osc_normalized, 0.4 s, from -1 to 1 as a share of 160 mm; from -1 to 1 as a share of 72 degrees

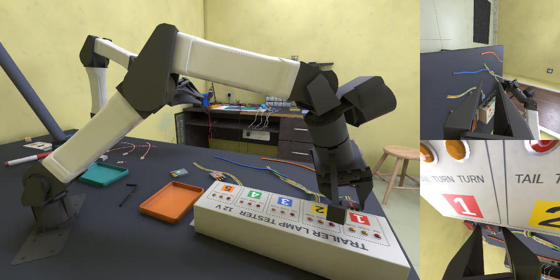R 615 -507 39, 55 7 -84, -65 66 -37, 32. L 464 -1 206, 67 -52 -52, 24 -52 82, 25. Camera 254 -734 279, 31 91 -30, 95 -33 -2

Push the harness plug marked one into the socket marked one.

[-0.018, -0.009, -0.012, -0.001, 0.006, 0.002, 0.41, 0.000, 0.000, 0.000, 0.000, 0.000, 0.000, 0.34]
